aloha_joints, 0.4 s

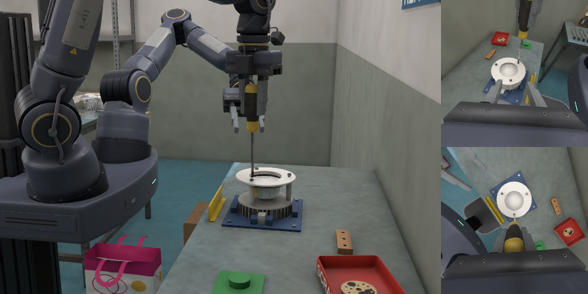R joints -34 29 -1 89 -17 73 -26, 432 -24 252, 0 0 -100, 91 -42 0, 29. L joints 72 41 75 122 -9 34 -76, 405 128 182, 22 -79 -57, -96 -27 0, 52. Torso joints 505. Base. Camera 543 -1013 415, -17 95 -24, 98 18 0
[1.256, 0.712, 1.310, 2.127, -0.151, 0.593, -1.328, 0.48, -0.596, 0.514, -0.023, 1.552, -0.298, 1.280, -0.446, 0.26, 0.505, 0.000, 0.000, 0.000]

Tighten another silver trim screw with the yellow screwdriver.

[1.256, 0.712, 1.310, 2.127, -0.151, 0.594, -1.328, 0.48, -0.460, 0.517, 0.171, 1.553, -0.388, 1.302, -1.361, 0.00, 0.505, 0.000, 0.000, 0.000]
